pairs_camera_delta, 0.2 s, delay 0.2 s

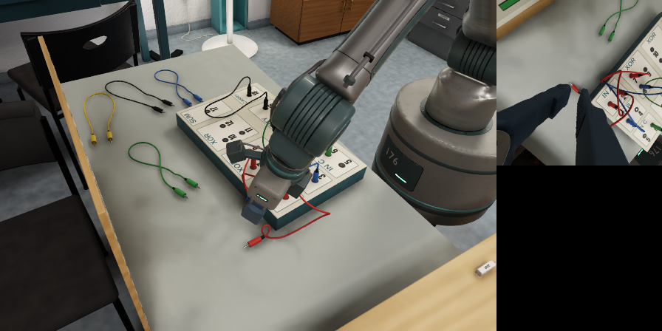R 18 68 653, -24 51 83, 48 -68 56, 16. Base. Camera 1402, 3 -72 -70

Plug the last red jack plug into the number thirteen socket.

position x=-2 y=+19 z=+16 rotation rx=+13.8 ry=-22.0 rz=-10.4 | base forward=+0 left=+0 turn_left=+0.0
